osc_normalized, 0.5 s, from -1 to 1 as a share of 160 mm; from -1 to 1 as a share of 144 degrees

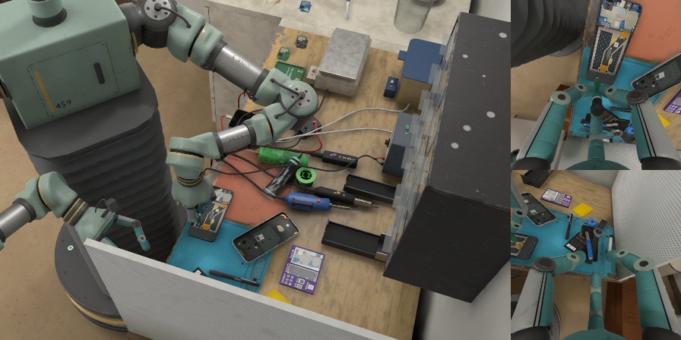R 411 -30 141, 71 50 -50, 49 -86 -15, 36, tips 0 -26 146, 23 13 147, -22 12 146. L 346 142 99, 0 0 -100, 6 100 0, 6, tips 0 14 146, 9 -4 147, -8 -3 146. Base. Camera 1015 -79 1259, -50 29 -82, 48 87 1

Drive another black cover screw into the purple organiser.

[0.000, 0.000, 0.000, 0.000, 0.000, 0.000, 0.50, 0.000, 0.000, 0.000, 0.000, 0.000, 0.000, 0.000, 0.000, 0.000, -0.005, 0.022, 0.000, -0.001, 0.001, -0.422, 0.52, 0.000, 0.000, 0.000, 0.000, 0.000, 0.000, 0.000, 0.000, 0.000, 0.000, 0.000, 0.000]
